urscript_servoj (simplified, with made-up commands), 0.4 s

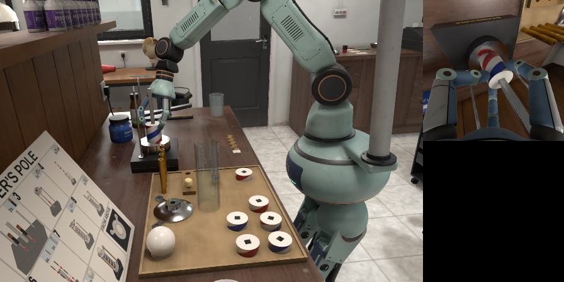R joints 18 28 97 36 48 -96, 550 -67 129, 24 36 -90, 52 74 43, 40, tips 0 -16 133, 31 15 148, -31 16 148. Torso joints 314. Base. Camera 454 982 494, -8 -92 -39, -99 10 -3
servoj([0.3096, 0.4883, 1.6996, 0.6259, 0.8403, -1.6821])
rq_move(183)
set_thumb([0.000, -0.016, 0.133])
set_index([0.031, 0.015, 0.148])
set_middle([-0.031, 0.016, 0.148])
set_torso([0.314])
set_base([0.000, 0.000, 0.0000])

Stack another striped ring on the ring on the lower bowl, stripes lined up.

servoj([0.3088, 0.4881, 1.7000, 0.6250, 0.8399, -1.6804])
rq_move(161)
set_thumb([0.000, -0.015, 0.132])
set_index([0.039, 0.021, 0.148])
set_middle([-0.039, 0.021, 0.148])
set_base([0.000, 0.000, 0.0001])
